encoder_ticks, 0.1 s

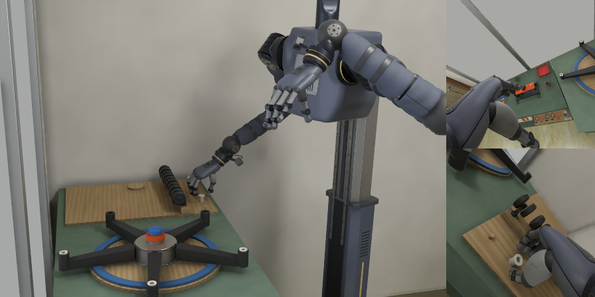R joints -49 27 14 104 24 -18 1, 241 -439 42, 8 -14 -99, 100 -3 8, 37, tips 15 20 124, 21 73 125, 4 72 125, -13 72 121, -28 74 109. L joints 43 72 -13 130 71 -96 42, 440 330 509, 0 0 -100, -100 0 0, 96, tips 15 12 123, 21 -106 124, 4 -106 125, -13 -107 122, -28 -104 102. Torso joints 901. Base. Camera 1241 1353 796, -50 -82 -27, -86 52 2
1491,2360,2210,3231,2316,1841,2060,37,15,20,124,21,73,125,4,72,125,-13,72,121,-28,74,109,2537,2863,1895,3525,2861,952,2525,96,15,12,123,21,-106,124,4,-106,125,-13,-107,122,-28,-104,102,901,0,0,2048

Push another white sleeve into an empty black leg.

1501,2360,2201,3212,2315,1852,2057,30,16,27,123,21,69,125,4,70,124,-13,72,121,-28,74,109,2538,2863,1894,3525,2861,952,2525,96,15,12,123,21,-106,124,4,-106,125,-13,-107,122,-28,-104,102,901,0,0,2048
